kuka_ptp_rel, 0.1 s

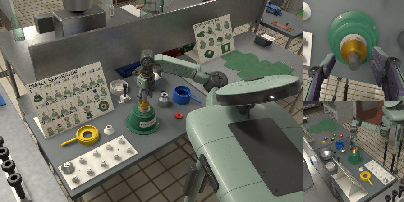R joints 28 108 -74 97 -70 103 37, 669 197 190, 1 0 -100, 61 -79 1, 66. Torso joints 606. Base. Camera -403 522 1130, 72 -25 -65, -26 -96 8

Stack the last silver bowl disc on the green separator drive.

PTP_REL {A1 -1.22, A2 1.19, A3 0.54, A4 -1.15, A5 1.00, A6 0.72, A7 0.65}
